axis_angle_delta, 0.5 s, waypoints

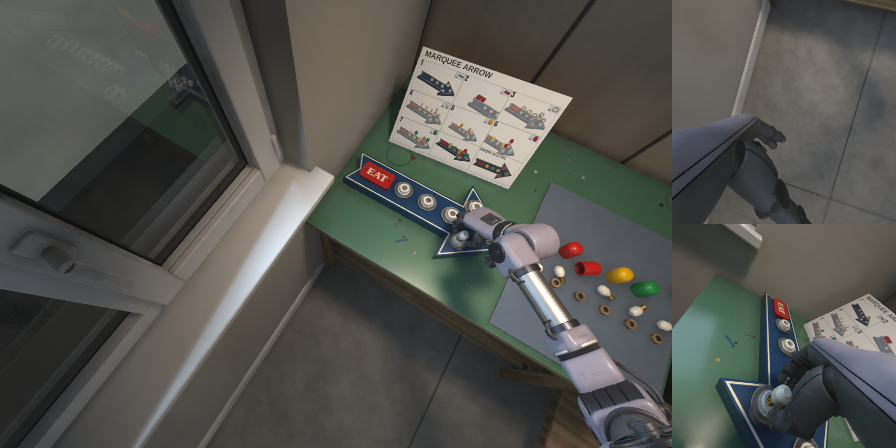R 399 -437 893, -1 -1 -100, 97 23 -1, 34, tips 15 23 124, 23 72 125, 5 71 125, -11 40 66, -27 38 59. L -168 256 660, -79 -9 -61, -61 -3 79, 96, tips 15 12 123, 26 -105 124, 5 -106 125, -16 -106 122, -40 -102 103. Base. Camera 214 -15 1733, 35 -10 -93, -27 -96 0

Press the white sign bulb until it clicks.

right position: 0.0 -0.1 0.2; rotation: 0.02 0.01 1.00 58.1; gripper: 2.7; thumb: 0.0 0.5 0.0; index: -0.1 -0.5 0.0; middle: 0.0 -0.5 0.0; ring: 0.0 0.0 0.0; little: 0.0 0.0 0.0
left position: 0.1 0.0 0.0; rotation: 0.27 0.08 -0.96 0.2; thumb: 0.0 0.0 0.0; index: 0.0 0.0 0.0; middle: 0.0 0.0 0.0
base: 0.0 0.0 0.0
